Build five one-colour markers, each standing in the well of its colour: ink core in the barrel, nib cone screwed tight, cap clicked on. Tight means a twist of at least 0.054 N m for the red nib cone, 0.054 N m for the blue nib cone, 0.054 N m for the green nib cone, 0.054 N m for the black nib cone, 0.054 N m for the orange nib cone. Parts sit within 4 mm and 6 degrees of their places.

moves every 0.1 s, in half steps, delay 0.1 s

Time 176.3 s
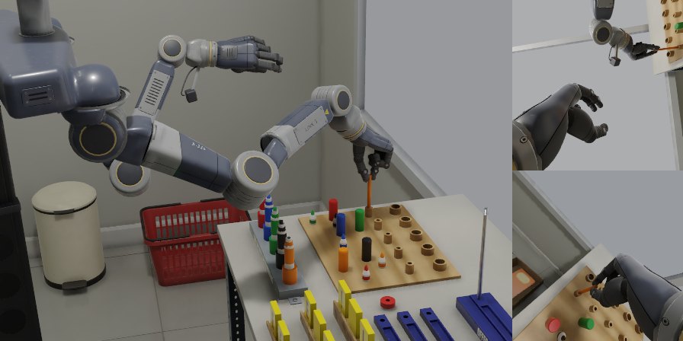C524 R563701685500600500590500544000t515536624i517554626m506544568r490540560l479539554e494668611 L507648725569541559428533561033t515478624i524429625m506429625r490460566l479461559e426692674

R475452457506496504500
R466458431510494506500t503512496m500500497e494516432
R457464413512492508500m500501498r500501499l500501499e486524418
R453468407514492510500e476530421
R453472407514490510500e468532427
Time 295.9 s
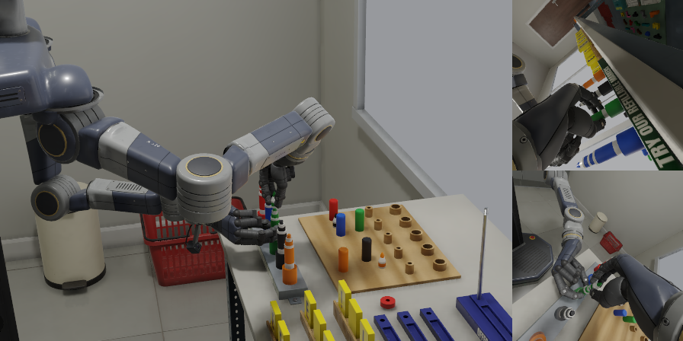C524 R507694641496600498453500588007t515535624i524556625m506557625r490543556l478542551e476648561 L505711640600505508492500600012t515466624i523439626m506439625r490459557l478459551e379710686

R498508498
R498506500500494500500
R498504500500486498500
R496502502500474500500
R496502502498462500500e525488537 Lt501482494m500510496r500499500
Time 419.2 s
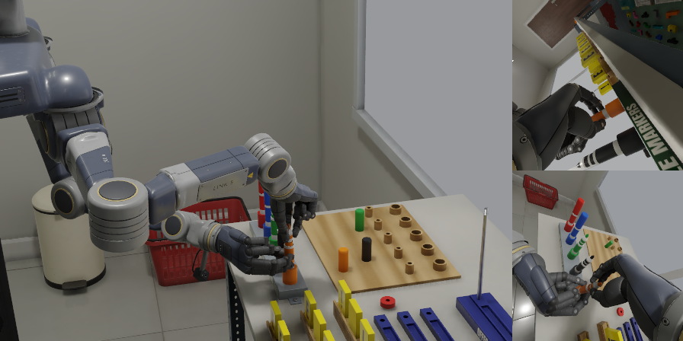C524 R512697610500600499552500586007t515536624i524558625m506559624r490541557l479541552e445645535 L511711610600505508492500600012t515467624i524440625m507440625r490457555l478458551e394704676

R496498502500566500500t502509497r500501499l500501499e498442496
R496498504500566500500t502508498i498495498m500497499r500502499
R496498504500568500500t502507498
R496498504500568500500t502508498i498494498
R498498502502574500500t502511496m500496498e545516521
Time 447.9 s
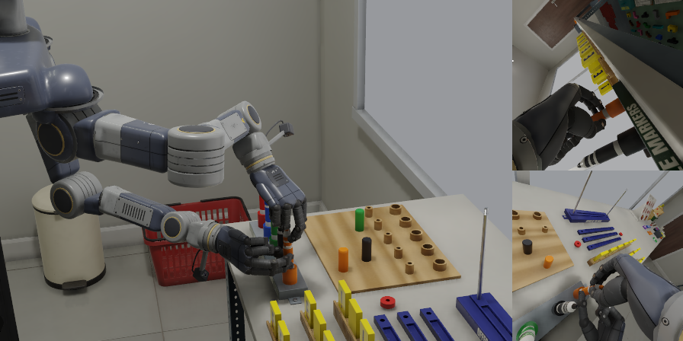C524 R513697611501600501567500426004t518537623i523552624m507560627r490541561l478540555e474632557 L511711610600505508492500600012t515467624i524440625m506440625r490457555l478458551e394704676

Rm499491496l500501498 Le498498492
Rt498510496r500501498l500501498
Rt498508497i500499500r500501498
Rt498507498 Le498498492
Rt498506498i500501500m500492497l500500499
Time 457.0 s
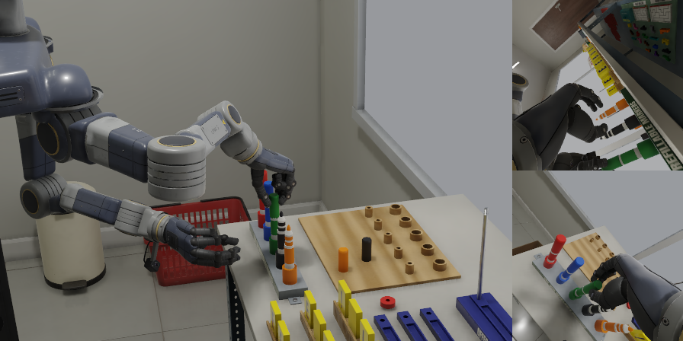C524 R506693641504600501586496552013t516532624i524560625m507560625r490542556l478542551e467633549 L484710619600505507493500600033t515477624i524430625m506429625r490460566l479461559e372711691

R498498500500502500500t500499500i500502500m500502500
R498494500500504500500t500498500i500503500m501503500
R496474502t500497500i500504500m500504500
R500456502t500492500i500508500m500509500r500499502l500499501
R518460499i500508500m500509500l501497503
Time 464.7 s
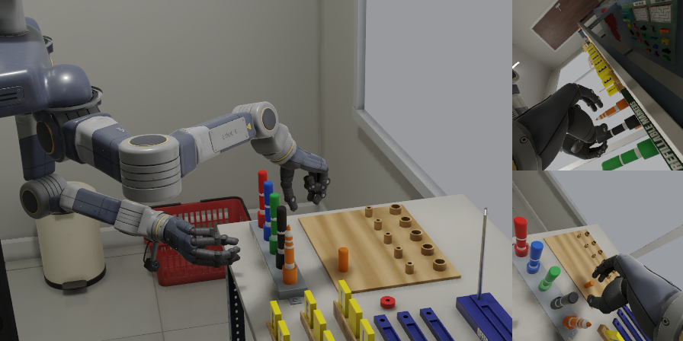C524 R524688625503600501581497559035t514522624i524571626m506571626r490541561l478539556e459631543 L484710619600505507493500600033t515477624i524430625m506429625r490460566l479461559e372711691

R584538492498480500500r500500502l501500502
R584540492498480500500r500500501
R586540491500480500500e544544551
R584542492498482500500
R582540492498482500500
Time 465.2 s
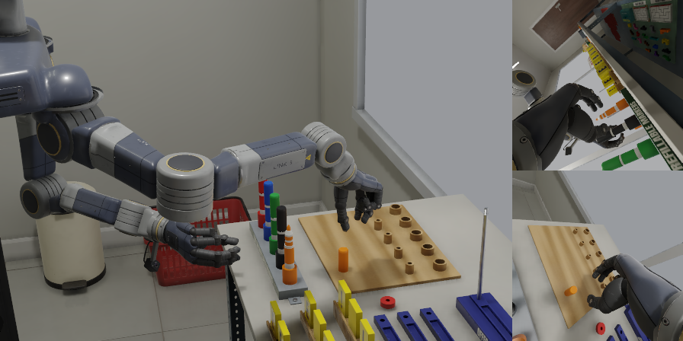C524 R548699622501600501567499574035t514522624i523571626m506571626r490540566l479539560e471644554 L484710619600505507493500600033t515477624i524430625m506429625r490460566l479461559e372711691

R576542490498482500500
R558538492498486498500
R540532495498492498500
R522518495500496498500
R506506496500498498500
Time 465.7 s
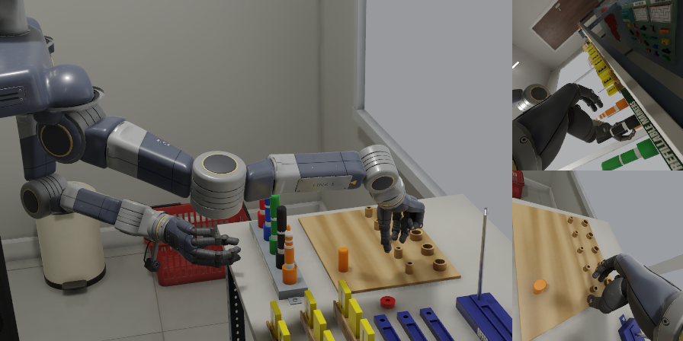C524 R567710620500600500556500583035t514522624i523571626m506571626r490540566l479539560e482652573 L484710619600505507493500600033t515477624i524430625m506429625r490460566l479461559e372711691

hold
hold
hold
hold
R476494505
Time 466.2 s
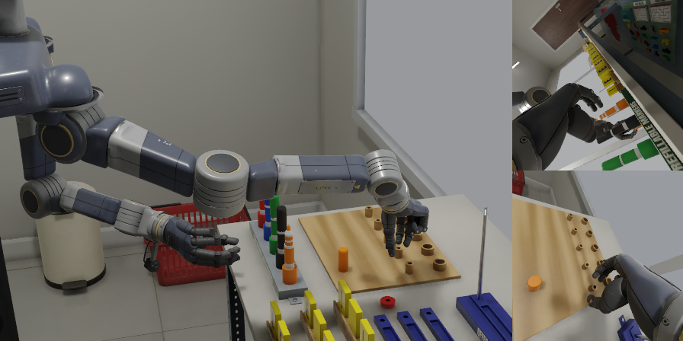C524 R568711620500600500556500583035t514522624i523571626m506571626r490540566l479539560e482652575 L484710619600505507493500600033t515477624i524430625m506429625r490460566l479461559e372711691

R454492509e477496451
R432492512
R418490514
R416492516
R420494516e469494455
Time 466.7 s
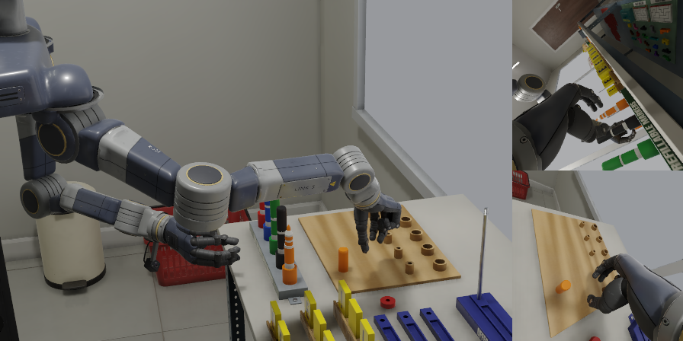C524 R553710623501600500556500583035t514522624i523571626m506571626r490540566l479539560e475652561 L484710619600505507493500600033t515477624i524430625m506429625r490460566l479461559e372711691

R440502514e479492471
R462510509e486504484
R480508505e494506494
R490502502
hold
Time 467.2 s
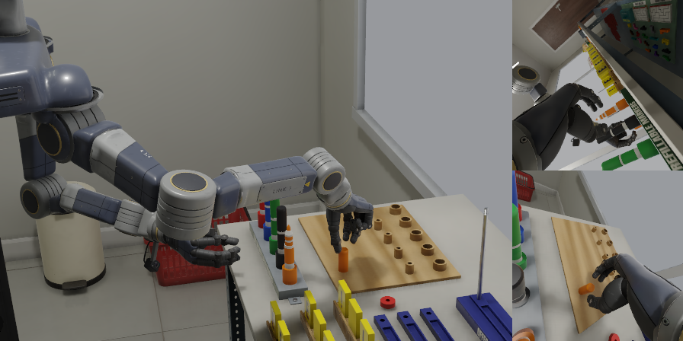C524 R541711625500600500556500583035t514522624i523571626m506571626r490540566l479539560e469651553 L484710619600505507493500600033t515477624i524430625m506429625r490460566l479461559e372711691

hold
R498498500
hold
R498500500t501504500i500495500m500495500
R496508502t501505500i500494500
R496516502t500505500i500494500m500494500
R498522500t500504500i500494500m500494500
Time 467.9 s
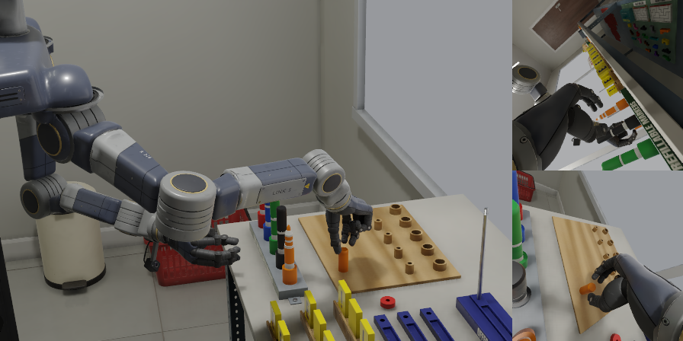C524 R541713625500600500556500583026t515525624i523567626m506567626r490540566l479539560e469652553 L484710619600505507493500600033t515477624i524430625m506429625r490460566l479461559e372711691

R498524500t500504500i500494500m500494500
R498520500t500504500i500494499m500494499
R496514500t500504500i500493499m501494499
Rt500499500i500496500m501495500
Rt500505498i500499499m500499499l500500499
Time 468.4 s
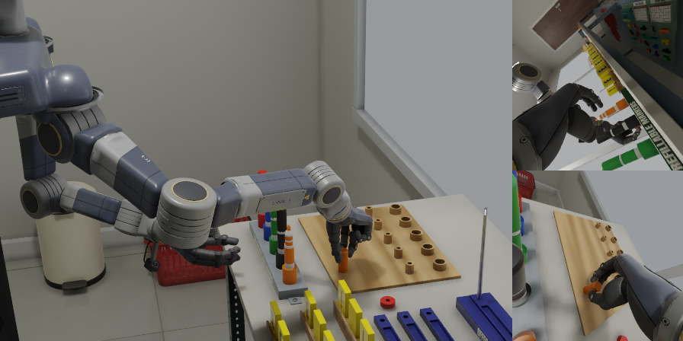C524 R541718625500600500556500583015t515529625i524558625m506559625r490540566l479539560e468656554 L484710619600505507493500600033t515477624i524430625m506429625r490460566l479461559e372711691

Rt501512497i499498499m499498498r500500497l500500498
Rt502517495i499496498m499496497l501500497
Rt501514496i499494498r500500497
Ri499492497m500493497r500500497l501501497
R498496502r500500497
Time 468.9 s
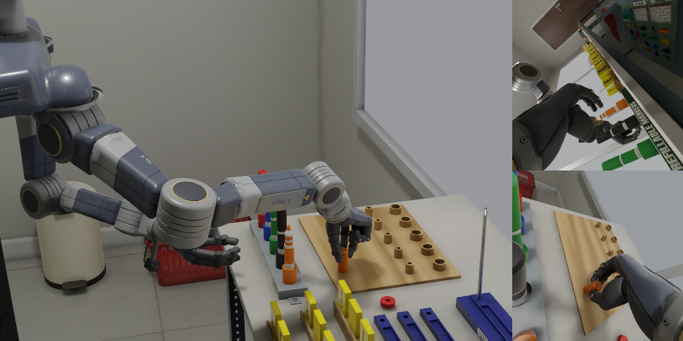C524 R541718625500600500556500583013t515531624i524559625m506559625r490540563l479539557e468656554 L484710619600505507493500600033t515477624i524430625m506429625r490460566l479461559e372711691

R492474498500502500500r500500497l500500498
R484450494500506500500i498493498m500494498r500500497l500500498e493468482
R470430485500512500500e481454467
R455420477500518500500r500501498l500501498e469442455
R445418474500524500500
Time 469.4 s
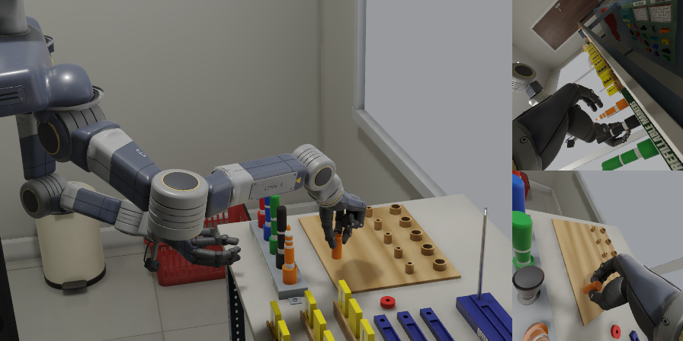C524 R536706622500600500561500579013t515531624i524559625m506559625r490540558l479540553e466649550 L484710619600505507493500600033t515477624i524430625m506429625r490460566l479461559e372710691

R441420474500526500500
R441420472502524500500r499501499l500501499
R441424472502524500500e447444466
R441434472500526500500e447444472
R445446474500524500500r500501499l500501499e449456477
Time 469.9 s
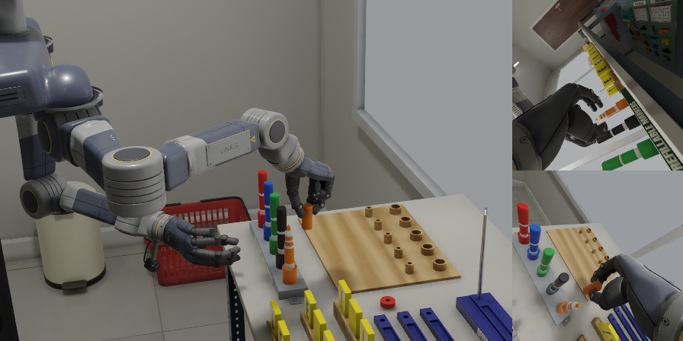C524 R521685614501600501578499562013t515531624i524559625m506559625r490542557l478541552e452633538 L484710619600505507493500600033t515477624i524430625m506429625r490460566l479461559e372711691

R459472481500518500500e462472485
R476498491500510500500
R488506496
R494504498500502502500
hold
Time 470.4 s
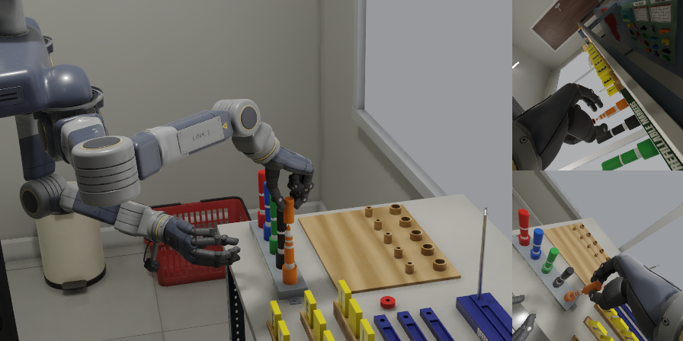C524 R513681610502600500585498552013t515531624i524559625m506559625r490542556l478542551e443627534 L484710619600505507493500600033t515477624i524430625m506429625r490460566l479461559e372711691

hold
hold
R496508502500500496500
R496520502502500494500
R494528502502500494500
R496532500
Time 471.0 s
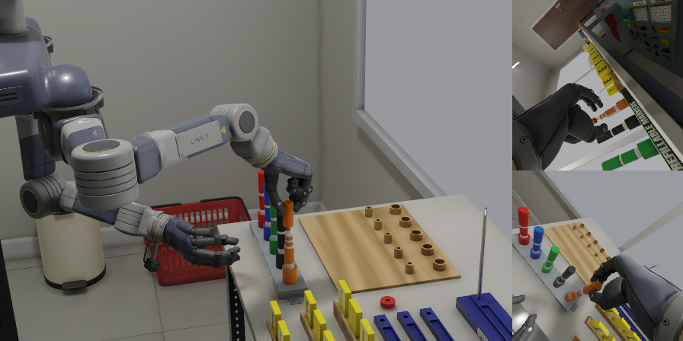C524 R513683611503600501585497552013t515531624i524559625m506559625r490542556l478542551e442628533 L484710619600505507493500600033t515477624i524430625m506429625r490460566l479461559e372711691

R496530502
R496526502
R496524502e502508500
R496520500
R498510500
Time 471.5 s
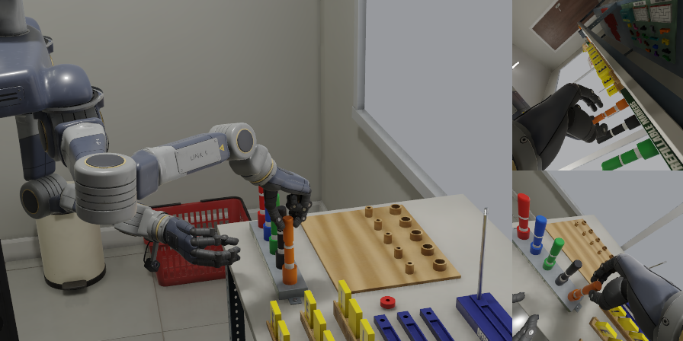C524 R513692611505600501585495552013t515531624i524559625m506559625r490542556l478542551e442633533 L484710619600505507493500600033t515477624i524430625m506429625r490460566l479461559e372711691

hold
hold
Rt501510498i499494498m500495498
R498498502500502500500t500503499i500498499m500498499
Rt500499500i500501500m500501500
R496496500500502500500t500498500i500503500m500502500
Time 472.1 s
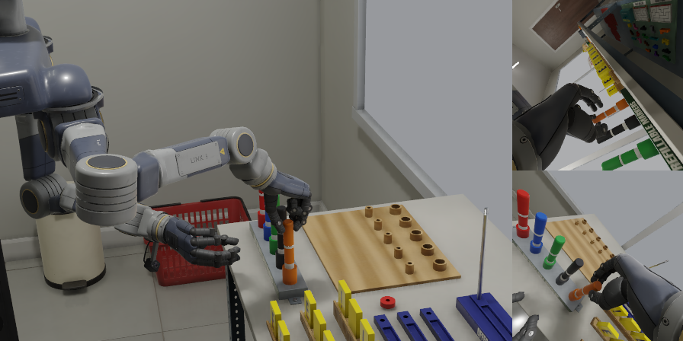C524 R513693611505600501586495551014t515530624i524559625m507559625r490542556l478542551e442634533 L484710619600505507493500600033t515477624i524430625m506429625r490460566l479461559e372711691

R496482500t500497500i500504500m500504500
R498468500t500496500i500504500m500504500
R496460502t500495500i500508500m500508500r500500503l501498502
R496462502t500497500r500499504l500499503
R498476502r500500505l501498506
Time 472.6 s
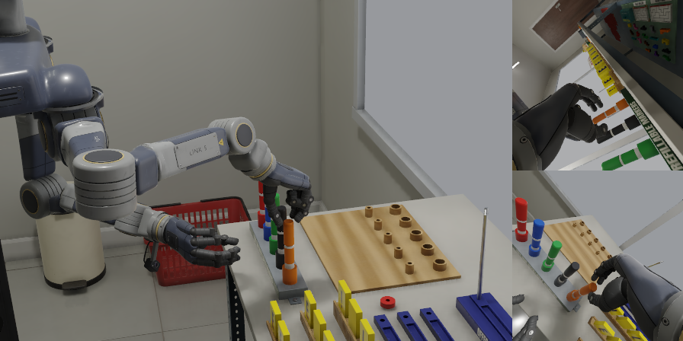C524 R512687611505600501586495550025t515525624i524565625m507565625r490542557l478541551e442631533 L484710619600505507493500600033t515477624i524430625m506429625r490460566l479461559e372711691

Rr500500504l500499503
Rr500500504
Rr500500502l500500502
Ri500501500r500500502
Rt515505501i501511501m500505502
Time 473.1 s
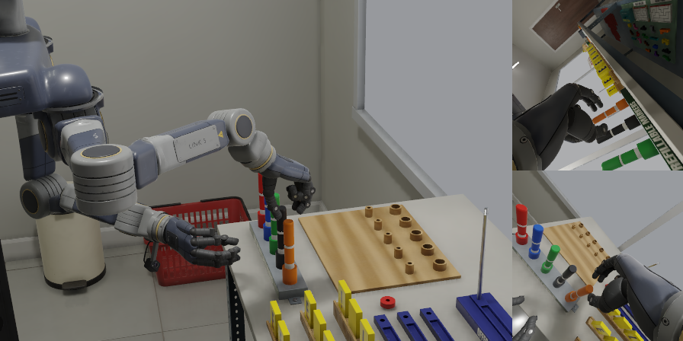C524 R513684611504600501586496551031t515524624i524569625m507569625r490542563l478540556e442630533 L484710619600505507493500600033t515477624i524430625m506429625r490460566l479461559e372711691

Rt540525492i502535497m500524504r500499520l501499505
Rt550545477i502554486m499557496r496521548l497506530
Rt534558461i502557473m498570479r492572549l488540546
Rt500558456i500535479m498549479r491600512l479577524
Rt487538471r497578484l484574495
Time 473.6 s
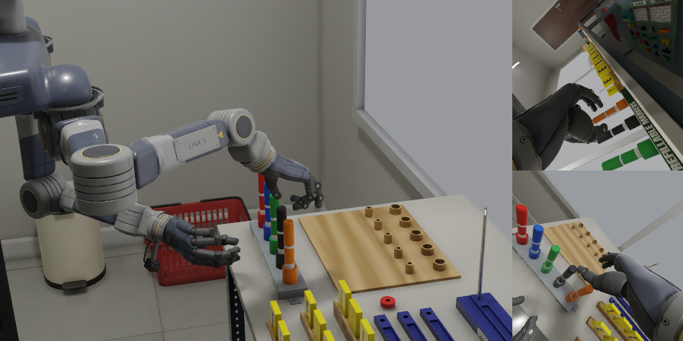C524 R513684611504600501586495551045t569566603i526625613m506626623r486565615l475547591e442630533 L484710619600505507493500600033t515477624i524430625m506429625r490460566l479461559e372711691

Rt491516487i500505494m499509492r501526487l495538485
Rt497500501i497492507m499497502r502502498l499509493
Rt498485511i491464524m499456518r501480512l501493505
Rt489472514i491429527m500410503r504432510l507460514
Rt478460507i496421514m502409464r506408476l516428494
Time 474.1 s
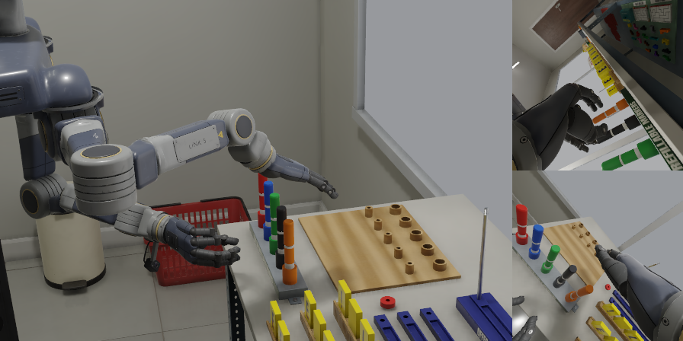C524 R513684611505600501586495551019t557598580i522629611m504635617r483632608l459616592e442630533 L484710619600505507493500600033t515477624i524430625m506429625r490460566l479461559e372711691

Rt469459495i499448501m503445454r506431451l516434465
Rt477470493r503474455l505464461
Rt486483495i500493498r501497480l505493476
Rt494495498i501496499m500499494r500500494l503500493
R496498504t498498499m500500495l501501496
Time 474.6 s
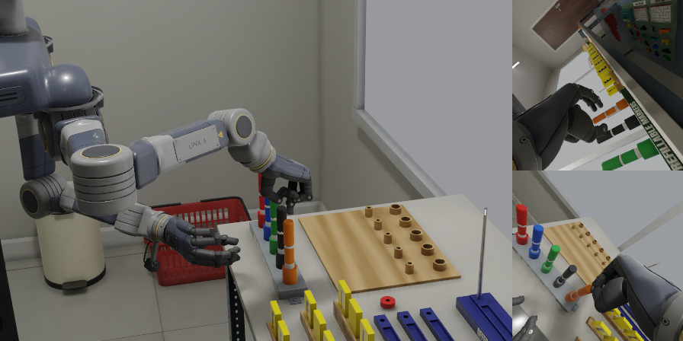C524 R513684611505600501586495550000t525546582i517552626m506543580r490540569l477538564e442630533 L484710619600505507493500600033t515477624i524430625m506429625r490460566l479461559e372711691

R495494518t498499499m500501496l501501497
R491490538r500500499e528486513
R486492564498500500500l500500499e553478528
R481498587498500502500e571488538
R479498597e582494554
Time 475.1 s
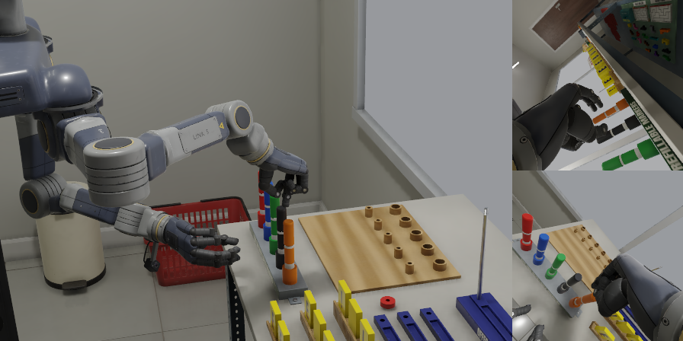C524 R511683619504600501586496550000t521545581i517548625m506544574r490540566l478539560e448627536 L484710619600505507493500600033t515477624i524430625m506429625r490460566l479461559e372710691

R479498599500500502500e582492562
R477498599500498502500e580496572
R477498599e576498580
R479498599500500502500e571496586
R479498597e563496590
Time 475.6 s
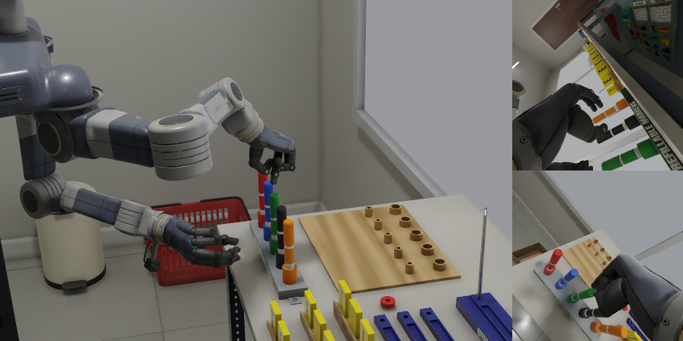C524 R506683646502600500586498551000t521545581i517548625m506544574r490540566l478539560e471625554 L484710619600505507493500600033t515477624i524430625m506429625r490460566l479461559e372711691

R479498593500498502500e551496591
R480502585
R486512558
R491524532500500500500
R494526514
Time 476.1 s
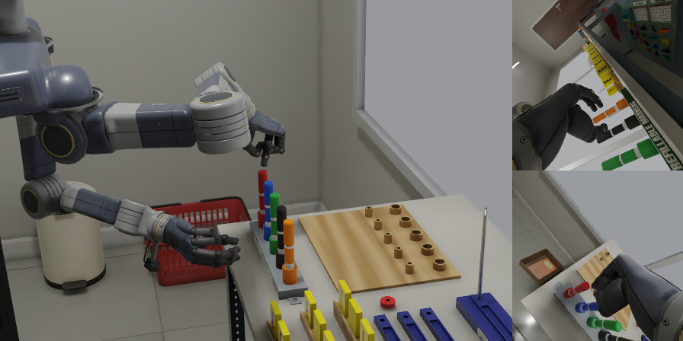C524 R502685669500600500585500552000t521545581i517548625m506544574r490540566l478539560e484625577 L484710620600505507493500600033t515477624i524430625m506429625r490460566l479461559e372711691

R498522504
R498516500
R496520498
R496524498i499504501
R498526496
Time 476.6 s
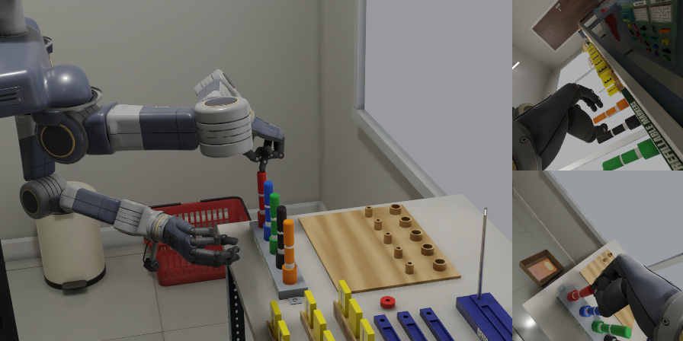C524 R501688672501600501585498552000t521544581i518544623m506544574r490540566l478539560e485628579 L484710619600505507493500600033t515477624i524430625m506429625r490460566l479461559e372711691

Ri499504502
Rt500501500i498508503
Ri498509503
Ri498508503
R494520492i498510503e500498502
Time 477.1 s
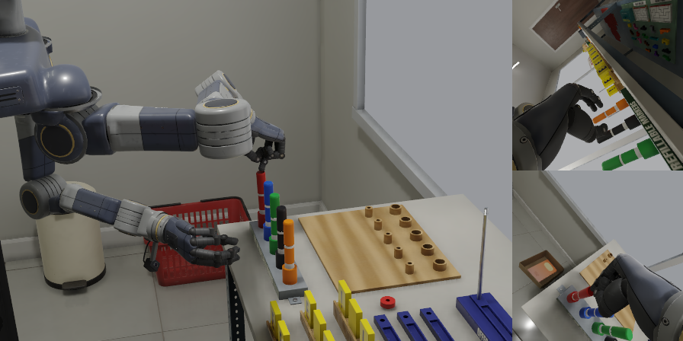C524 R502689672501600502585498552000t521544580i518541622m506544574r490540566l478539560e486629579 L484710619600505507493500600033t515477624i524430625m506429625r490460566l479461559e372711691

R494500492i498511504
R494480492i498511504
R500470484i498509503
R503470470i500501500
R506482448i501496499e476488445
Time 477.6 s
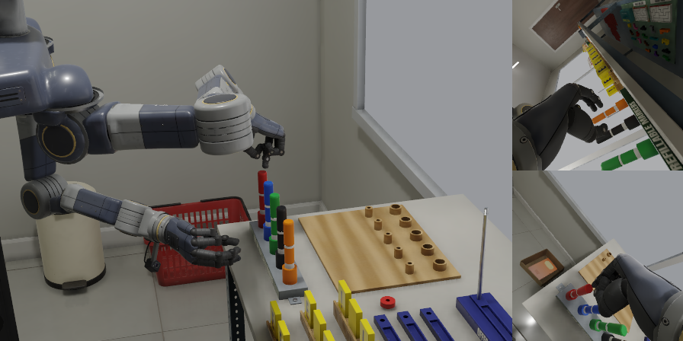C524 R502685670500600500586500552000t521544580i516552626m506544574r490540566l478539560e485626577 L484710619600505507493500600033t515477624i524430625m506429625r490460566l479461559e372711691

R510496434e468492431
R508512446
R505526470
R502526490i500499500
R498522500
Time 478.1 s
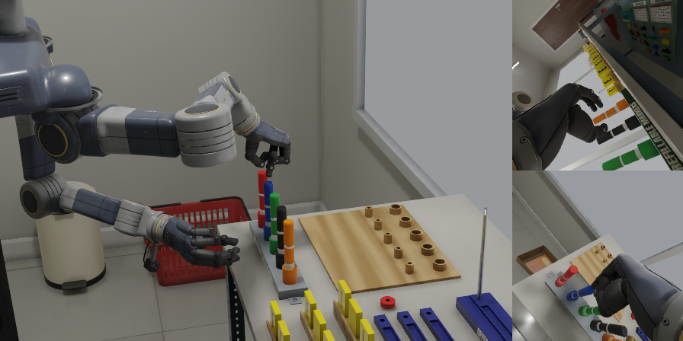C524 R504686656500600500586500552000t521544580i517549625m506544574r490540566l478539560e478626564 L484710619600505507493500600033t515477624i524430625m506429625r490460566l479461559e372711691

R496516502
R496518498
R496522496
R496526496i499505502
Ri498507503
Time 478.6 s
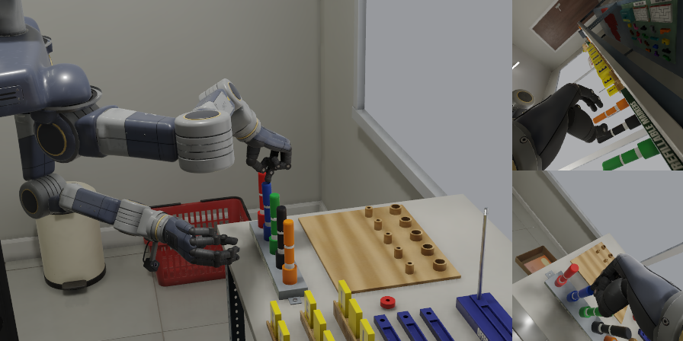C524 R505688657502600501585498552000t521544580i518543623m506544574r490540566l478539560e478628564 L484710619600505507493500600033t515477624i524430625m506429625r490460566l479461559e372710691

Ri498509503
Ri498508503
R496524496
R496520496i498508502
R496500496i498510503
